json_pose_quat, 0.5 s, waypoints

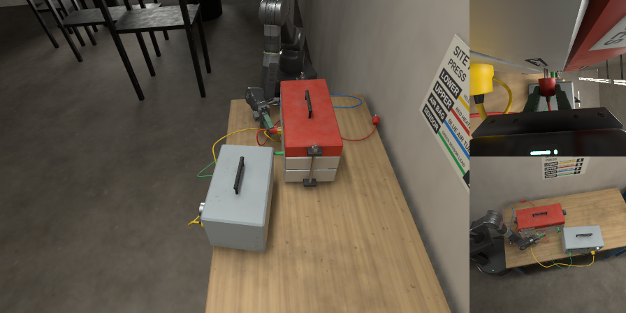R 660 -295 976, 99 9 -13, 13 -2 99, 29. Base. Camera 1535 -532 1800, -68 5 -73, 18 98 -10
{"arm": {"position": [0.660, -0.295, 0.976], "rotation": [0.435, 0.515, 0.548, 0.495], "gripper": 0.029}, "base": [0.000, 0.000, 0.000]}

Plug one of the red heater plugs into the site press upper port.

{"arm": {"position": [0.663, -0.284, 0.976], "rotation": [0.436, 0.514, 0.548, 0.495], "gripper": 0.000}, "base": [0.000, 0.000, -0.001]}
